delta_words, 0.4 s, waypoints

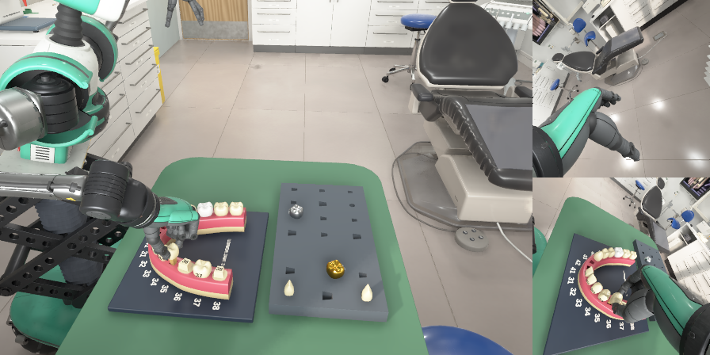R -171 493 523, 0 100 0, 54 0 84, 8, tips 15 30 124, 15 62 125, 7 45 63, -10 43 56, -22 42 51. L -292 305 1470, 0 100 0, -97 0 -22, 96, tips 15 12 123, 21 -106 124, 4 -106 125, -13 -107 122, -28 -104 102. Base. Camera 584, 0 55 84, 100 1 0

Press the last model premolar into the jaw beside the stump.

R down 10 close 8t502521493i503480493m500500500r500500500l501499500 L right 0 B500500500
